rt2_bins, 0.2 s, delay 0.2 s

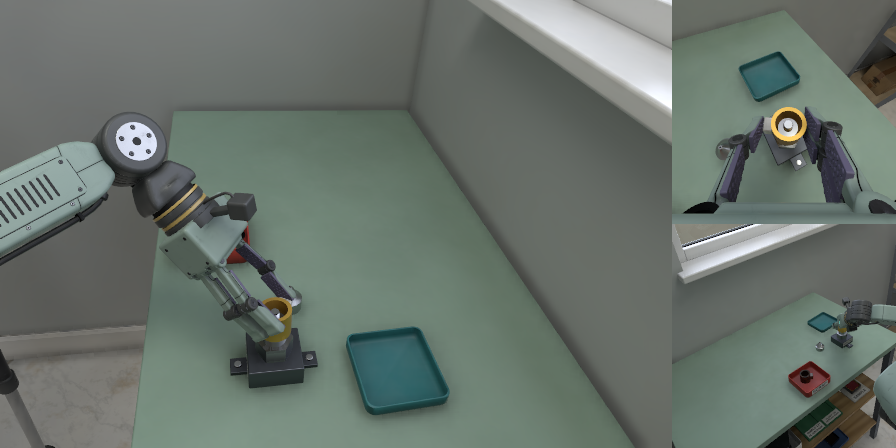R 692 -178 101, 65 -25 -72, -37 -93 0, 51. Camera 694 -641 573, 11 80 -59, 99 -8 8

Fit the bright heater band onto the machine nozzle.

0 128 128 124 128 128 128 167
